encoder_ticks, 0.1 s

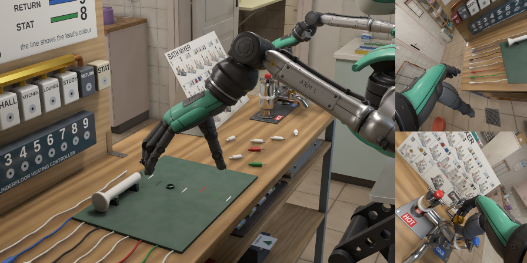R joints 95 81 -90 71 101 -48 -32, 552 -577 161, 13 -15 -98, 96 26 8, 26, tips 15 26 124, 24 66 125, 6 69 125, -10 41 56, -22 41 52. L joints 101 122 -70 130 82 -81 37, 312 493 274, 1 0 -100, -88 -47 -1, 96, tips 15 12 123, 21 -106 124, 4 -106 125, -13 -107 122, -28 -104 102. Torso joints 276. Base. Camera -101 1195 648, 45 -81 -36, -88 -48 0
3133,2967,1023,2858,3200,1499,1685,26,15,26,124,24,66,125,6,69,125,-10,41,56,-22,41,52,3194,3431,1257,3526,2980,1130,2464,96,15,12,123,21,-106,124,4,-106,125,-13,-107,122,-28,-104,102,276,0,0,2048

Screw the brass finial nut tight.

3157,2926,997,2742,3394,1420,1395,26,15,26,124,24,66,125,6,69,125,-10,41,57,-21,41,51,3195,3430,1261,3525,2983,1126,2463,96,15,12,123,21,-106,124,4,-106,125,-13,-107,122,-28,-104,102,274,0,0,2048
